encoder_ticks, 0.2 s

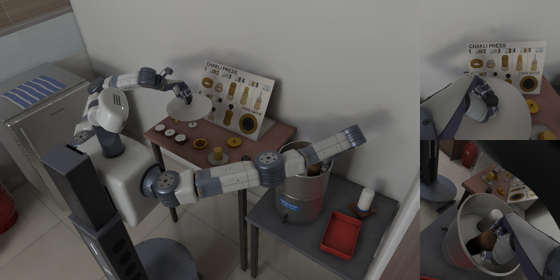R joints 102 53 -108 22 135 -109 -111, 541 -564 281, 0 0 -100, 7 100 0, 27, tips 15 18 124, 14 74 125, 6 44 63, -10 42 56, -22 42 51. L joints 100 40 -69 119 70 -85 104, 517 48 432, 14 -53 -84, -97 -26 0, 25, tips 15 -26 125, 21 -66 125, 4 -65 126, -12 -58 121, -28 -62 110. Torso joints 515. Base. Camera -380 -789 1210, 59 48 -65, 57 -82 -8
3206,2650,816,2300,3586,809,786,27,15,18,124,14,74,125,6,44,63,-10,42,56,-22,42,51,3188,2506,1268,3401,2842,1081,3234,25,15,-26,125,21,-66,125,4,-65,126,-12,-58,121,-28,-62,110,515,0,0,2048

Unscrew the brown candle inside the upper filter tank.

3210,2658,817,2315,3586,818,799,13,15,21,124,15,71,125,6,45,63,-10,42,56,-21,41,52,3189,2506,1269,3401,2843,1080,3235,10,18,-51,117,20,-49,119,4,-56,122,-12,-58,121,-28,-62,110,515,0,0,2048
